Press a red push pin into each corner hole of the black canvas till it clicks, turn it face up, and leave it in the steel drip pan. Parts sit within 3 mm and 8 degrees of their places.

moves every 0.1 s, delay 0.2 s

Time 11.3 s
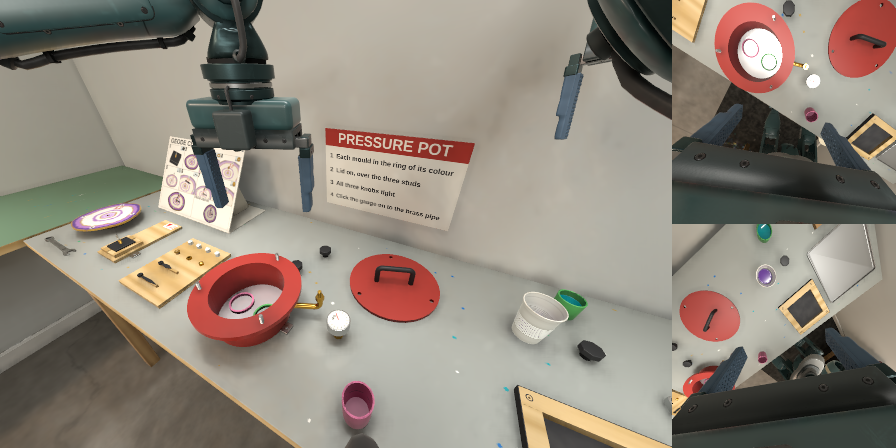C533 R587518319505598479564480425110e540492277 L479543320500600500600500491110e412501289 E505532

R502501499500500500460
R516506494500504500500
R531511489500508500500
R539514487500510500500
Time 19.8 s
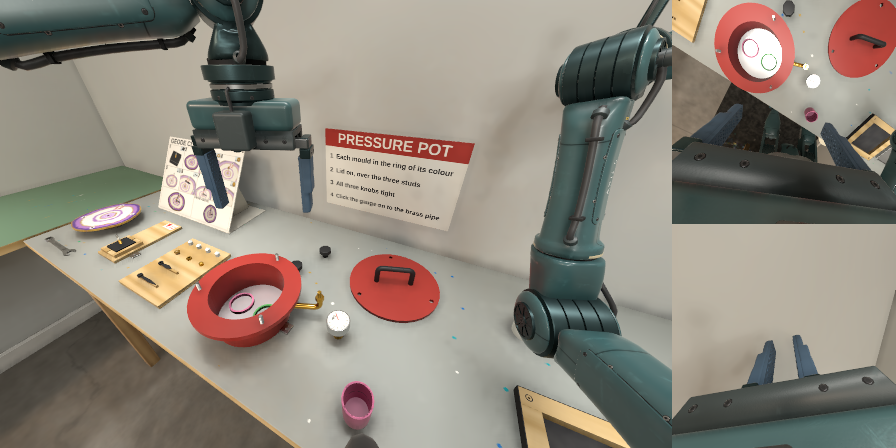C533 R618497354581491558556483419026e578574297 L479543320500600500600500491110e412501289 E505532

Re540489490
Re540486488
R500500501e538483487
Re536480486
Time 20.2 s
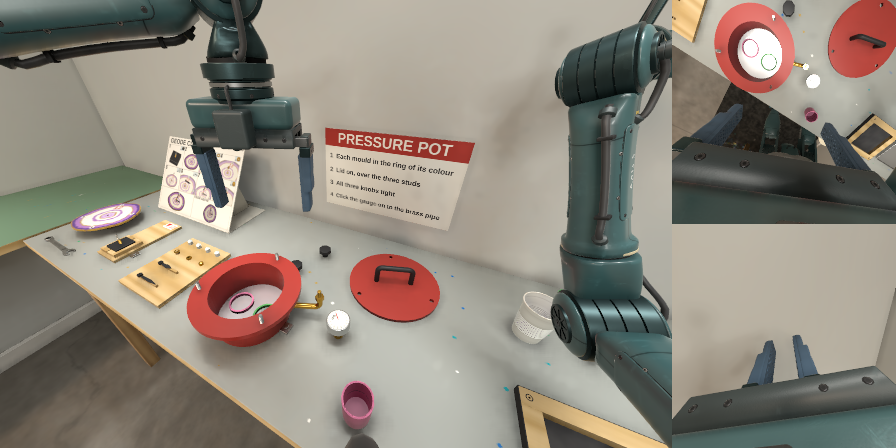C533 R618497354581491558556483419026e593569294 L479543320500600500600500491110e412501289 E505532

Re534477485
Re530476485
R500500500500499500500e526476485
Re523476485
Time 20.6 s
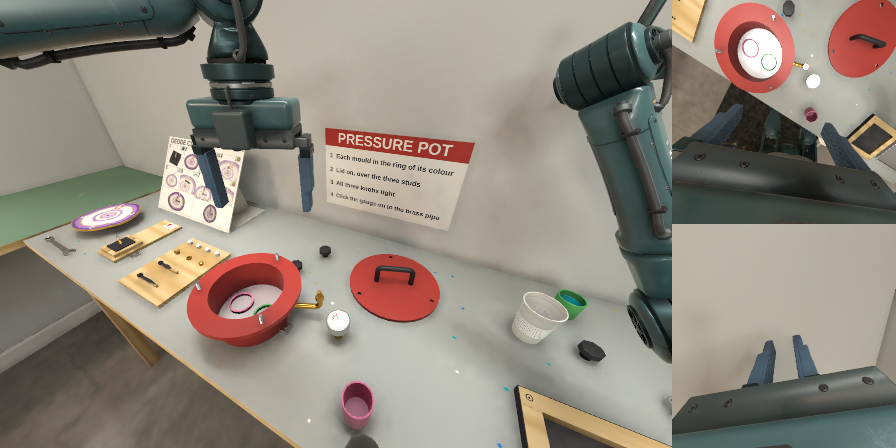C533 R618497354581491558556483419026e607560288 L479543320500600500600500491110e412501289 E505532

Re520475485
Re517474486
hold
R500500501
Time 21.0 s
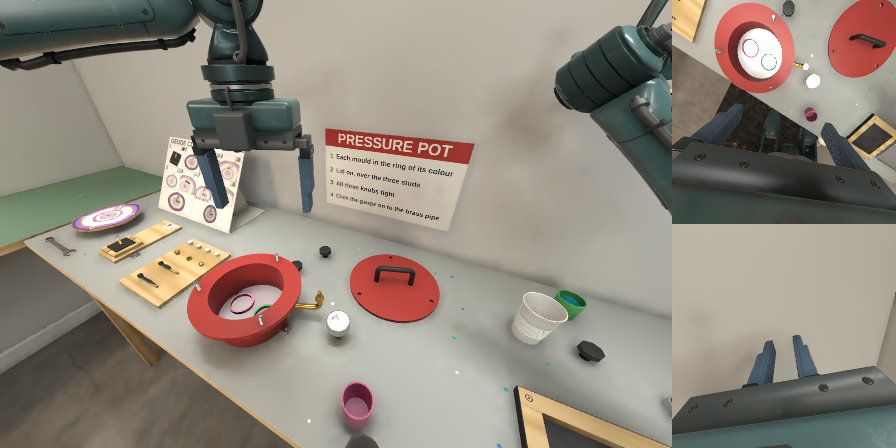C533 R618497354581491558556483419026e616550281 L479544320500600500600500491110e412501289 E505532

hold
hold
R500500500
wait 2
R501500500
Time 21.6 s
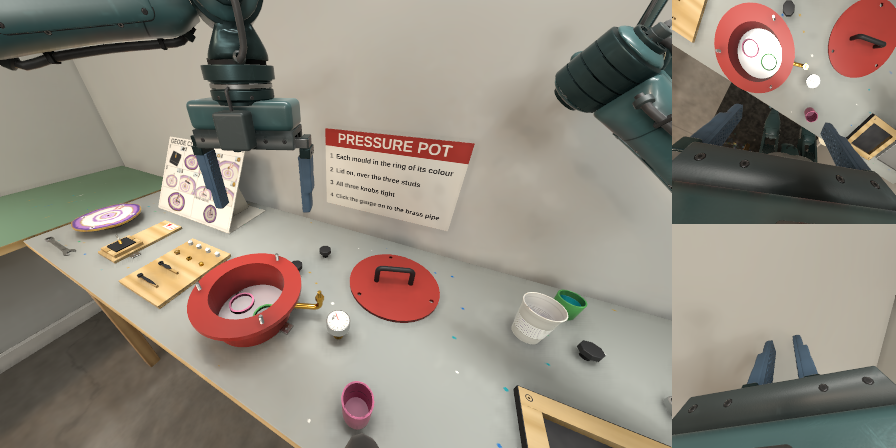C533 R618497355581491558556483419026e617549281 L479543320500600500600500491110e412501289 E505532

hold
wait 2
Re502498498
R499500500
hold
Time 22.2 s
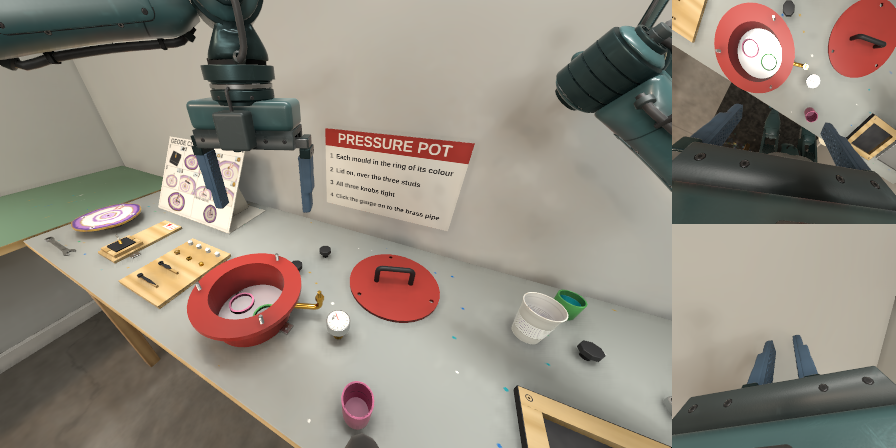C533 R619497355581491558556483419026e617548280 L479544320500600500600500491110e412501289 E505533

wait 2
Re515466481
hold
R500501500500499501500
hold
R501500500500500500500
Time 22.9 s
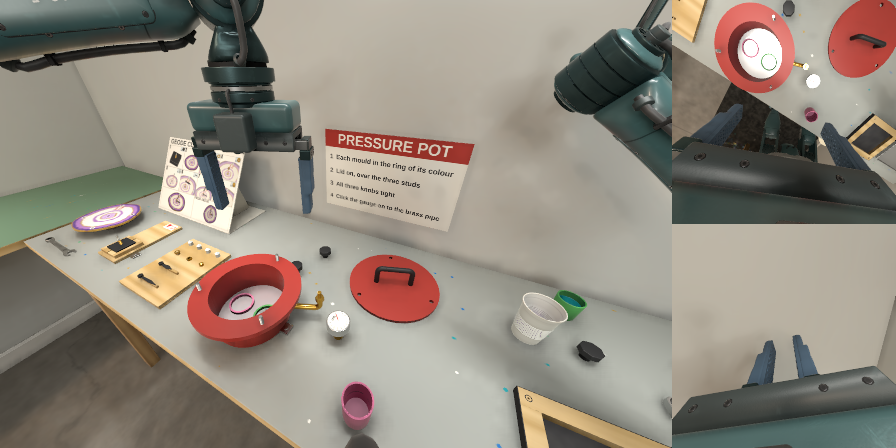C533 R618498355581491558557483419026e617548280 L479544320500600500600500491110e412501289 E505532

hold
hold
hold
E490503
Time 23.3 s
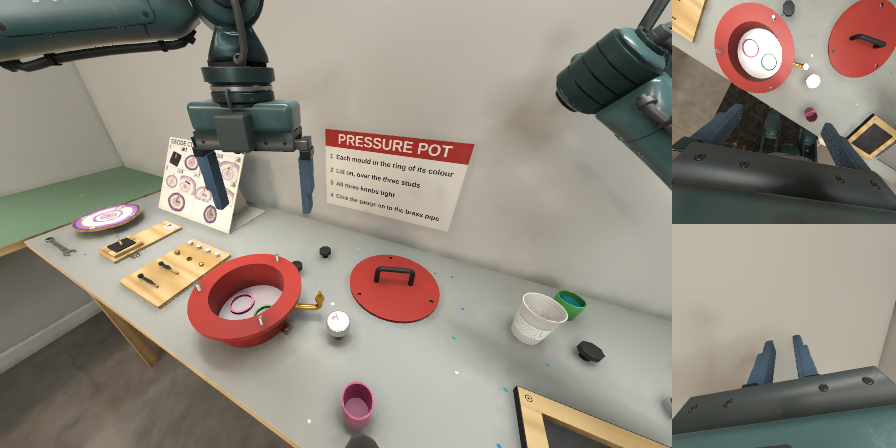C533 R618498355580491559557483420026e617549280 L479544320500600500600500491110e412501289 E505532

E466510
E433521
E400531
E378537
E372539
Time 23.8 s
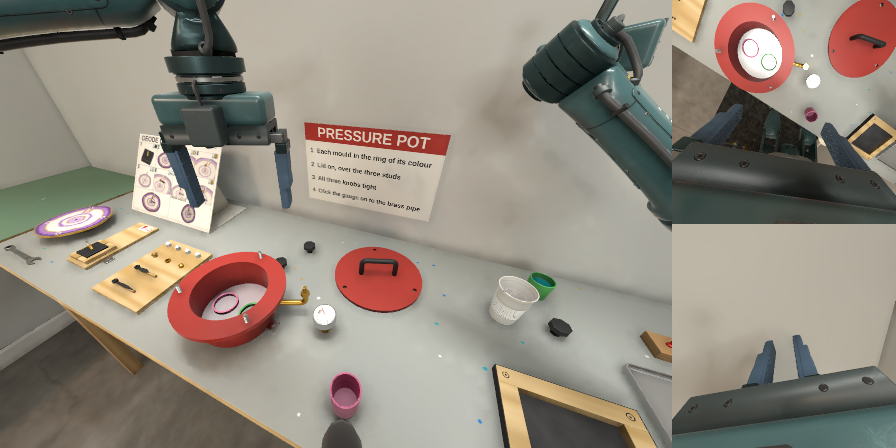C536 R596497372570491571570483430026e607547299 L464543315500600500600500508110e403500273 E496535

E383536
E410528
E446517
hold
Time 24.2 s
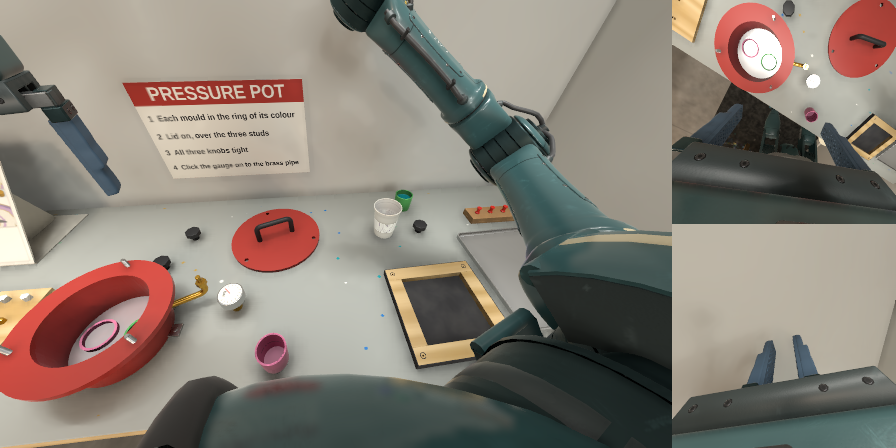C545 R510493400524491597595483474026e557544342 L425539285500600500583500556110e393496217 E466545

hold
hold
hold
hold
